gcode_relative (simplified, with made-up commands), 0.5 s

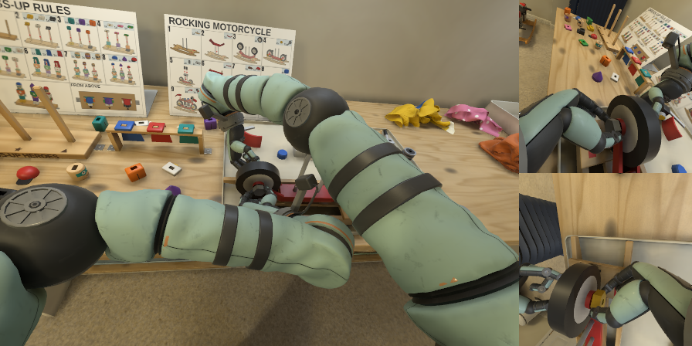R 538 -213 93, -91 -40 -11, 5 16 -99, 12, tips 12 22 104, 14 56 105, 6 38 53. L 475 -192 96, 78 -49 -40, -35 -86 37, 9, tips 14 -24 104, 13 -54 105, 6 -37 52. Base. Head -25 31. Camera 236 -39 456, 59 -36 -73, -40 -91 13

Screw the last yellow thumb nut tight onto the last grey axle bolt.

T1 G91 G1 X-0.3 Y0.5 Z1.2 A2.7 B-1.1 C-0.1 S14.9
T1 M100 (thumb) -4.3 -32.9 13.1
T1 M100 (index) -4.4 31.4 14.2
T2 G91 G1 X-1.2 Y0.6 Z-0.6 A-1.9 B0.2 C0.2 S0.0
